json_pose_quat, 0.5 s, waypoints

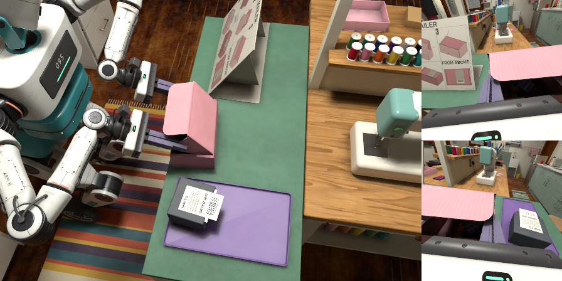R 547 -153 125, 90 8 -42, 8 -100 -2, 2. L 525 36 127, 90 12 -42, 15 -99 2, 2. Base. Camera 737 -615 1016, -11 48 -87, 98 18 -2
{"right": {"position": [0.547, -0.153, 0.125], "rotation": [0.030, -0.842, -0.030, -0.538], "gripper": 0.002}, "left": {"position": [0.525, 0.036, 0.127], "rotation": [0.030, -0.840, -0.068, -0.537], "gripper": 0.002}, "base": [0.000, 0.000, 0.000]}

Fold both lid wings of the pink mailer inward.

{"right": {"rotation": [0.030, -0.844, -0.032, -0.535], "gripper": 0.000}, "left": {"position": [0.524, 0.035, 0.126], "rotation": [0.030, -0.841, -0.068, -0.536], "gripper": 0.047}}
